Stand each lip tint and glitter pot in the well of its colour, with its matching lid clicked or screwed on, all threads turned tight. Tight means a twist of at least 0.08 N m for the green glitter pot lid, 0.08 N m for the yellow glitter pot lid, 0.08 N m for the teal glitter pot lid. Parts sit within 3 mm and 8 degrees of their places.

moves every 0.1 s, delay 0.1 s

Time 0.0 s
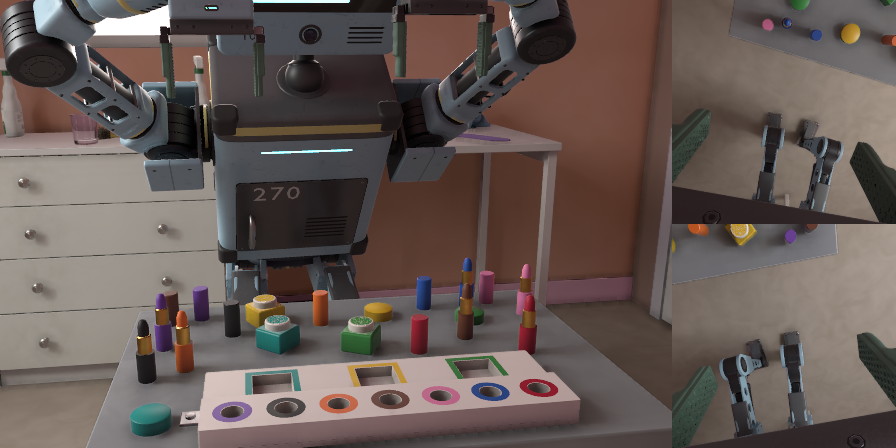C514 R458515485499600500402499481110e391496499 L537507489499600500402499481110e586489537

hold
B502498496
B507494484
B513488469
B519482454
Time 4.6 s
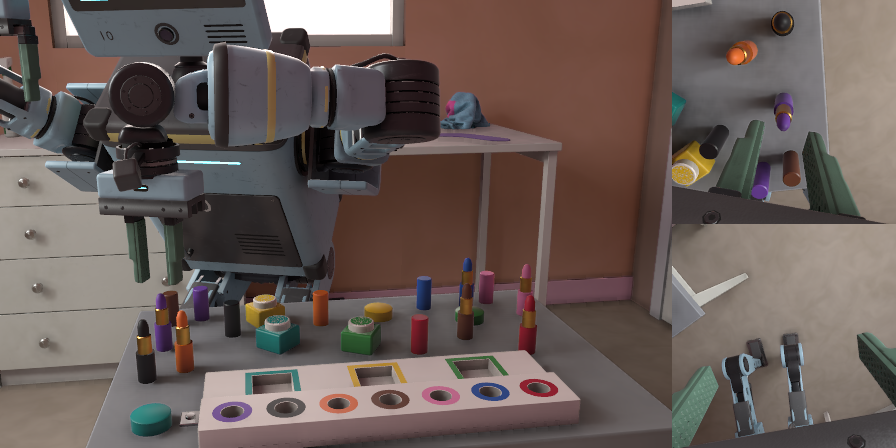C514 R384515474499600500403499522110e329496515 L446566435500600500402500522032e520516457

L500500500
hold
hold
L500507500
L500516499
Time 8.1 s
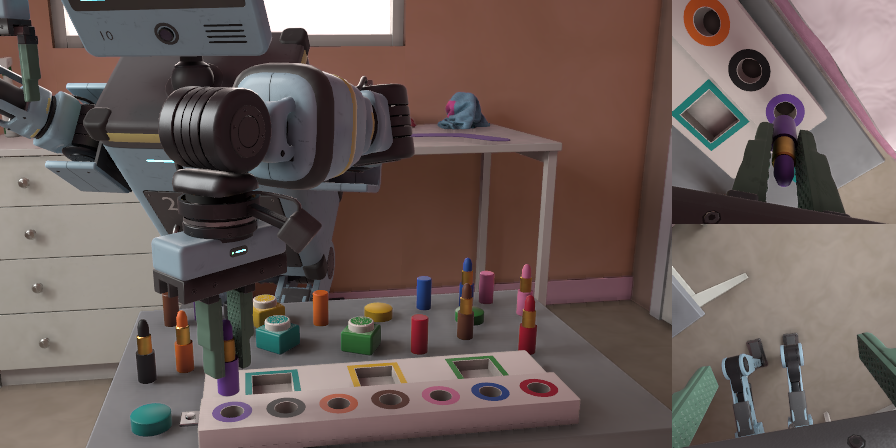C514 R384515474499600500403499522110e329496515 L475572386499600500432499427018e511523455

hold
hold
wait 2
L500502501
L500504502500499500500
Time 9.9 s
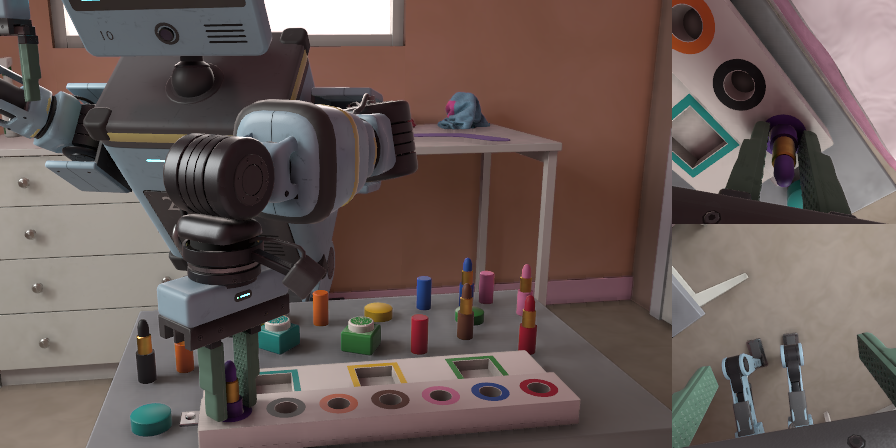C514 R384515475499600500403499522110e329496515 L475579386499600500433500426032e512527454

L496486505500498500500
L485481516500492500500
L474480527500486500500e507481503
L466481535500482500500
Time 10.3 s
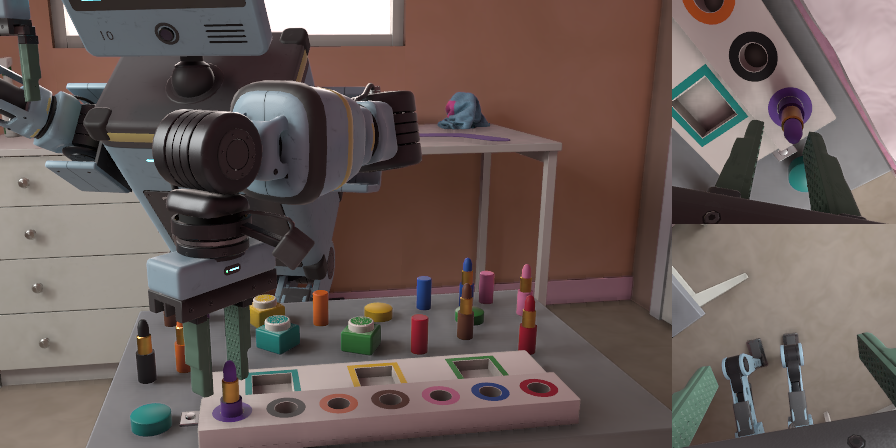C514 R384515474499600500403499522110e329496515 L469572392500600500441499419032e514521455

L463484538501480500500
L462488539501479500500
L462491538500479500500
L470496531500483500500
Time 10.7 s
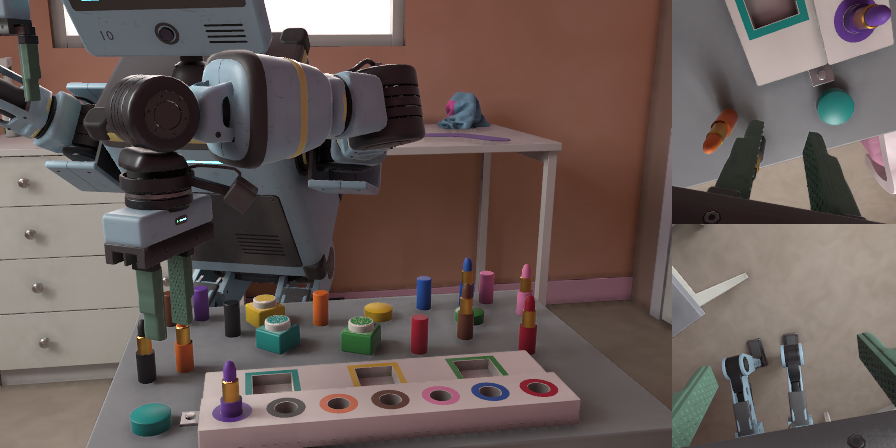C514 R384515475499600500403499522110e329496515 L453567408500600500468500405032e514516456

L479500522501488501500
L489502511501494501500
hold
L500500500500500500500
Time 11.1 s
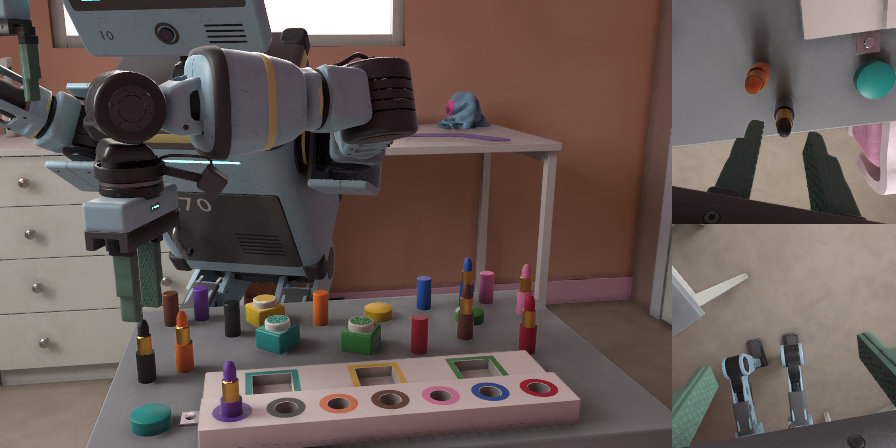C514 R384515475499600500403499522110e329496515 L447567414500600500478500402032e512515456

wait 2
L500508500
L500516500
L500526500
L500529499
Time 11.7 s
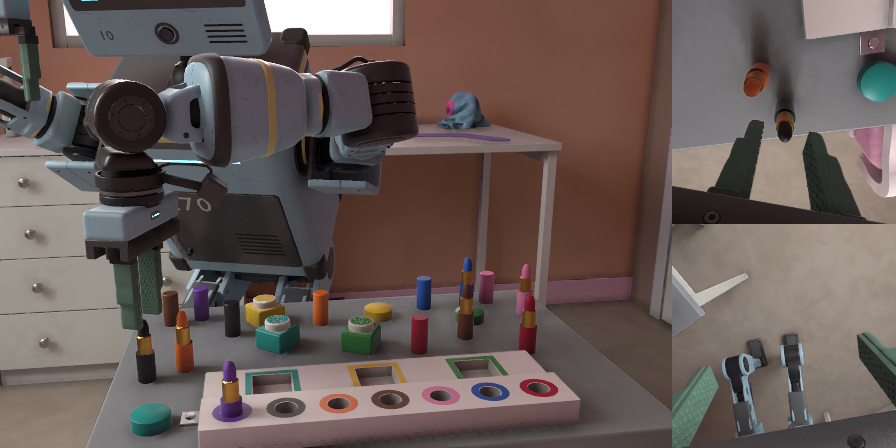C514 R384515475499600500403499522110e329496515 L447571414500600500478500402032e513518456

L500525500
L500517500
L500508500
hold
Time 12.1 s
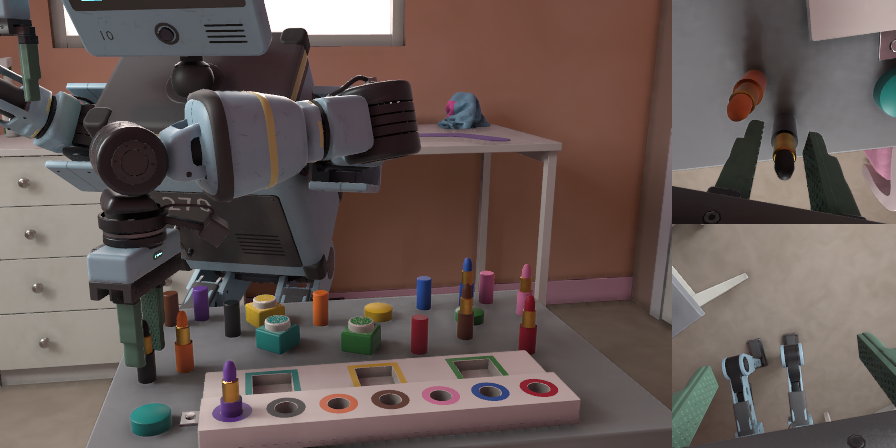C514 R384515475499600500403499522110e329496515 L447581414500600500478500402032e513522455

hold
L500500500500500500468
hold
hold
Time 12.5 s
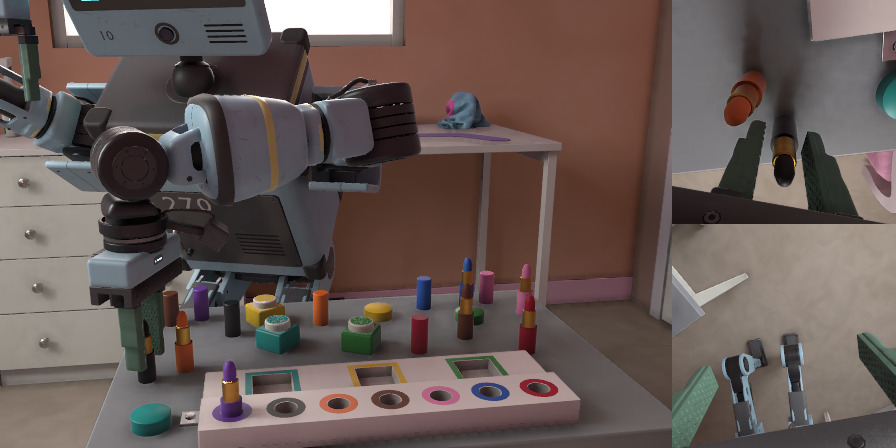C514 R384515475499600500403499522110e329496515 L447581414500600500478500402019e513522455

hold
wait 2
L503490497
L509480493e504488503
L522473485
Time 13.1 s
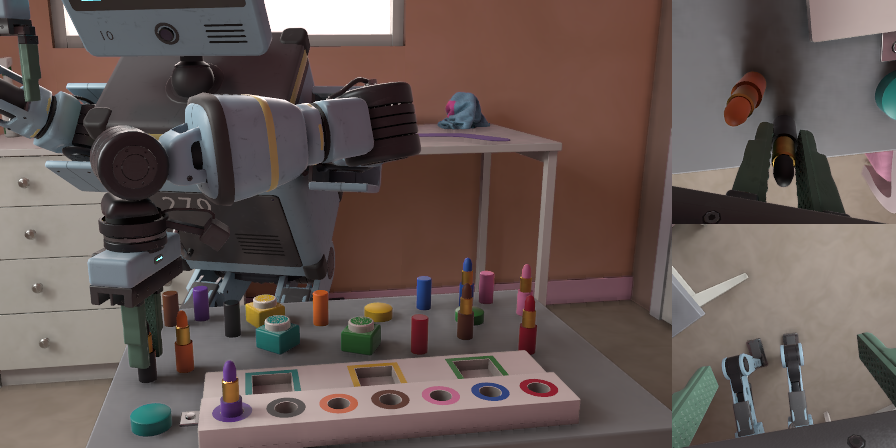C514 R384515474499600500403499522110e329496515 L448578413499600500478500402018e514519455

L535472478
L542475473
L544480471
L546485469
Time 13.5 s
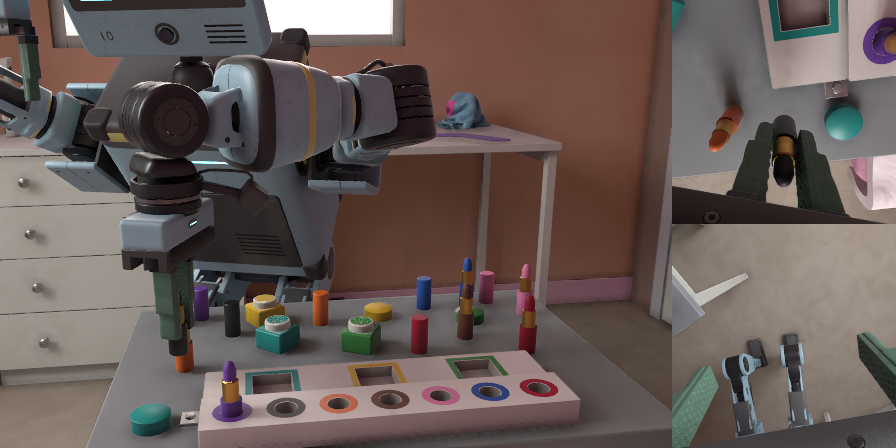C514 R384515475499600500403499522110e329496515 L463567404499600500478500402018e520517457

L547491469
L545504471
L539515474
L526522482
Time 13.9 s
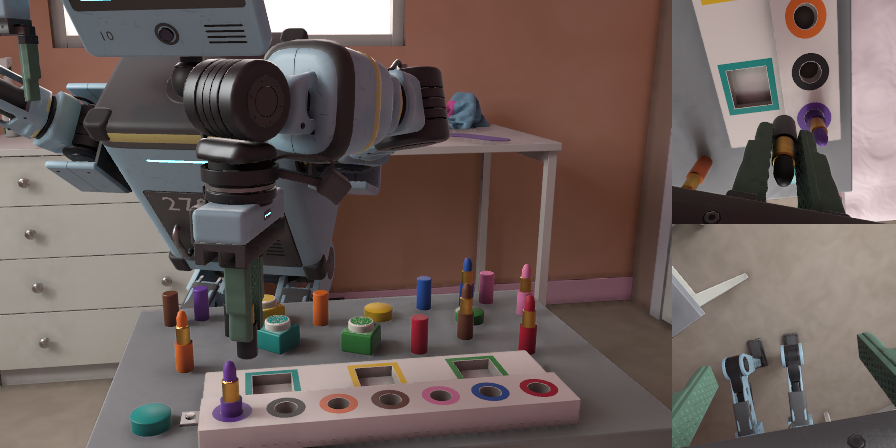C514 R384515475499600500403499522110e329496515 L483566391499600501478500402018e523519457

L511522492
L503514498
hold
hold
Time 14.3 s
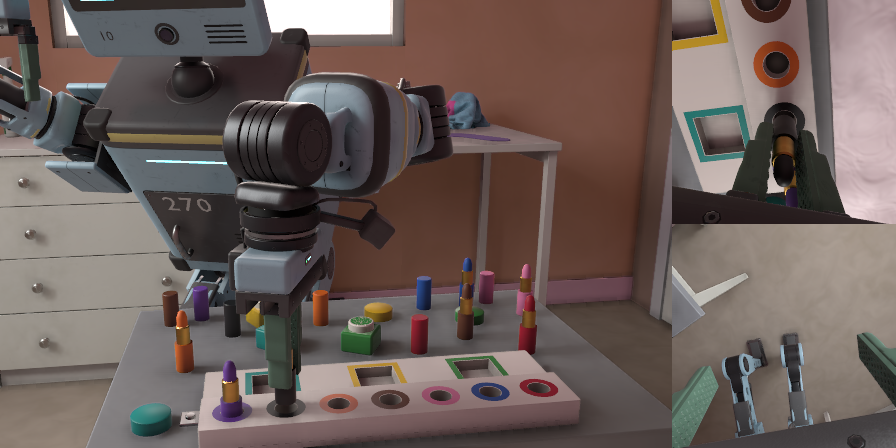C514 R384515475499600500403499522110e329496515 L488573388499600500478500402018e523523456

hold
hold
L500504500
L500508500
L500511500
